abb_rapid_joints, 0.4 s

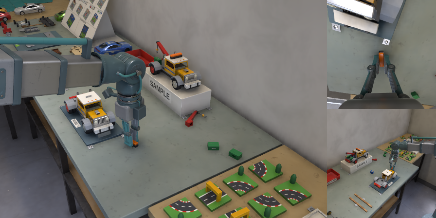R joints 63 76 78 77 -1 -76 -98, 323 -528 18, -1 0 -100, 58 -81 -1, 11. Torso joints 708. Base. Camera -474 -401 620, 82 -23 -53, -26 -96 1
MoveAbsJ [62.5,75.6,77.7,76.9,-0.5,-75.8,-97.9], vmax, fine, tool0;
g_MoveTo 11.1;
Set_torso [708.2];
Set_base [0.0,0.0,0.0];

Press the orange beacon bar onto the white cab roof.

MoveAbsJ [62.1,77.4,75.0,74.1,-0.5,-77.6,-99.3], vmax, fine, tool0;
g_MoveTo 0.0;
Set_base [0.2,0.1,0.0];
